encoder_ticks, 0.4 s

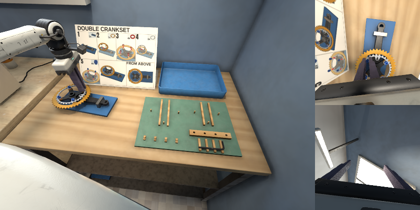R joints 167 -6 147 8 88 57 -124, 385 -15 1883, 63 71 32, 44 2 -90, 128. L joints 83 72 -85 70 -92 87 -67, 467 558 929, 1 0 -100, -91 -42 -1, 12. Torso joints 391. Base. Head 22 48. Camera 143 30 1358, 62 26 -74, 38 -92 0
3948,1977,3724,2141,3052,2700,632,128,2991,2862,1076,2845,1005,3036,1287,12,391,0,0,2048,2303,2593

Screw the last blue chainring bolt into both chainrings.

3946,1977,3724,2138,3052,2700,634,128,2979,2857,1094,2834,1003,3043,719,0,391,0,0,2048,2303,2593
